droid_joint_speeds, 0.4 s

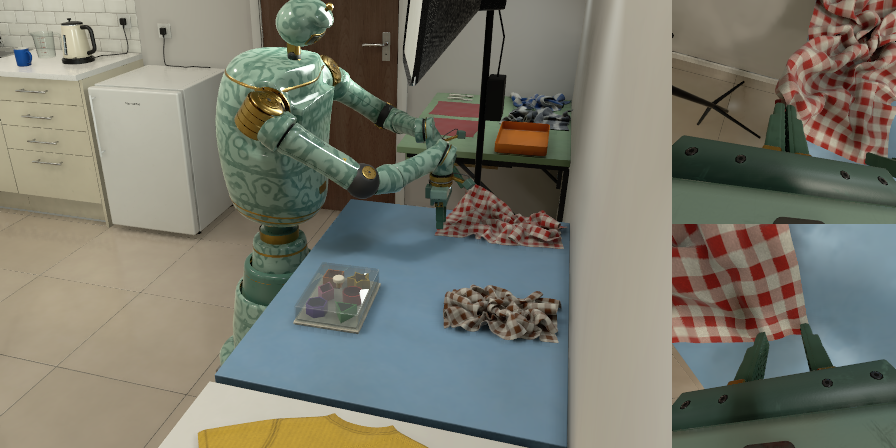R joints 64 -3 -66 66 85 -115 96, 511 37 812, 4 0 -100, 1 -100 0, 40. L joints 46 45 -53 114 54 -94 86, 541 228 864, 60 2 -80, 4 -100 0, 2. Torso joints 302. Base. Camera 777 -1720 1638, -29 86 -43, 95 31 -2

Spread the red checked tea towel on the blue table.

[-0.03, -0.03, -0.01, -0.10, -0.06, 0.09, -0.10, 0.64, 0.00, 0.00, 0.00, 0.00, 0.00, 0.00, 0.00, 1.00, 0.000, 0.000, 0.000, 0.000]
